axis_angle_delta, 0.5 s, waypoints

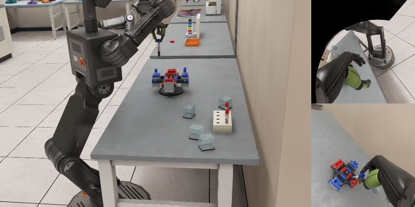R 433 34 1175, -1 -1 -100, 89 -45 -1, 4, tips 15 32 124, 16 57 126, 7 45 63, -10 42 56, -22 41 51. L 386 361 1045, 0 0 -100, 67 74 0, 55, tips 15 -12 124, 24 -81 125, 6 -82 126, -10 -40 66, -22 -39 59. Base. Camera -639 -1641 1606, 48 79 -38, 84 -54 -5

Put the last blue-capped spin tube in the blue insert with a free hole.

right position: 0.1 4.7 -8.6; rotation: -0.21 -0.57 -0.79 0.5; gripper: 0.0; thumb: 0.2 1.3 -0.4; index: 0.2 -1.2 -0.5; middle: 0.0 0.0 0.0; ring: 0.0 -0.1 0.1; little: 0.1 0.0 0.0
left position: 0.0 0.0 -0.1; rotation: 0.99 0.08 0.09 0.1; gripper: 5.6; thumb: -0.1 0.1 0.0; index: 0.0 -0.1 0.0; middle: 0.0 -0.1 0.0; ring: 0.0 0.0 0.0; little: 0.1 0.0 -0.1
base: 0.0 0.0 0.0
